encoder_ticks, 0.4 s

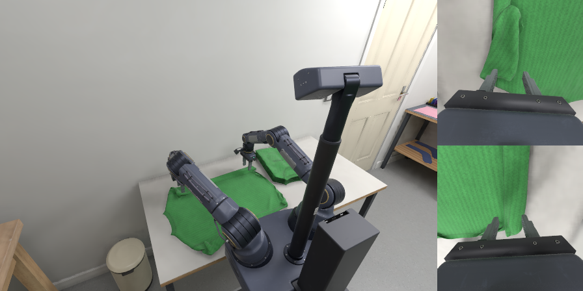R joints -11 75 -28 48 8 60 -96, 653 -185 60, 0 0 -100, 100 8 0, 50. L joints 14 65 12 56 -36 61 -77, 630 282 71, 0 0 -100, -100 -8 0, 55. Torso joints 589. Base. Camera -369 475 1016, 77 -34 -55, -41 -91 -1
1928,2900,1724,2600,2142,2727,951,50,2213,2788,2186,2685,1642,2743,1171,55,589,0,0,2048

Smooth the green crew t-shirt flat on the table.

1932,2910,1724,2622,2148,2693,971,47,2226,2815,2182,2693,1631,2708,1151,58,589,0,0,2048
